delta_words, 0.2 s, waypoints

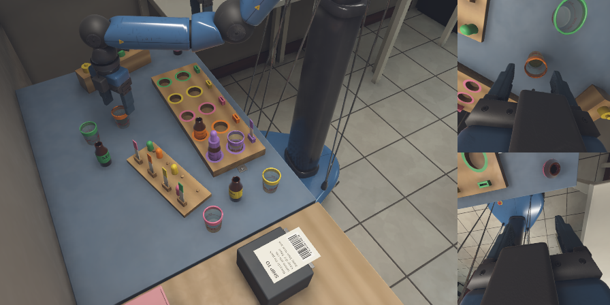R -87 648 1097, 0 100 0, -49 0 87, 75. L -304 708 754, 0 100 -1, -86 1 50, 68. Base. Camera 792, 0 77 63, 100 0 0

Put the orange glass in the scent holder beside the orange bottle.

R right 1 tipleft 1 L left 5 down 1 away 1 tipaway 0 B500500500
